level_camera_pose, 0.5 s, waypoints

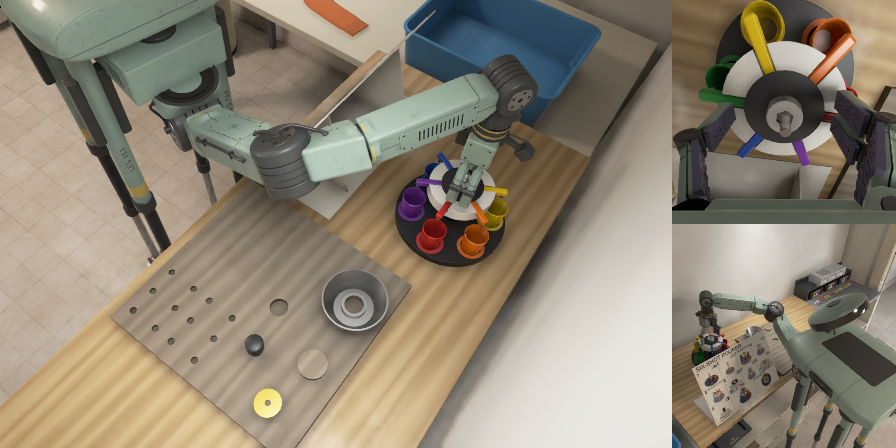R 286 799 602, 0 100 0, -45 0 -89, 96. Base. Camera 1826, 3 85 53, 100 -4 0
R571700400500600500455500411096 B500500500

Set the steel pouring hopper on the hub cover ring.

R569676399505600506437507422055
